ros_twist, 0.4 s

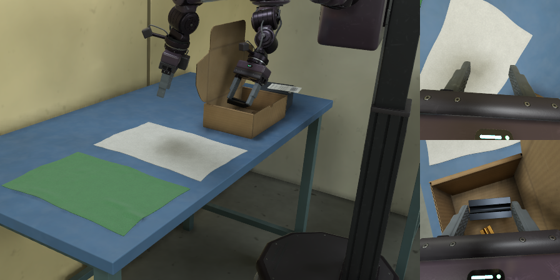R 347 140 94, 19 52 -83, 94 -35 0, 70. L 499 381 162, 26 0 -96, 25 -97 7, 64. Base. Camera -139 1624 560, 34 -87 -37, -92 -38 5

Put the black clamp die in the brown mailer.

right_twist: {linear: {x: 0.001, y: 0.000, z: -0.148}, angular: {x: 0.00, y: 0.00, z: 0.00}}
right_gripper: {position: 0.060}
left_twist: {linear: {x: 0.000, y: -0.001, z: 0.001}, angular: {x: 0.00, y: 0.00, z: 0.00}}
left_gripper: {position: 0.064}
cmd_vel: {linear: {x: 0.000, y: 0.000}, angular: {z: 0.000}}
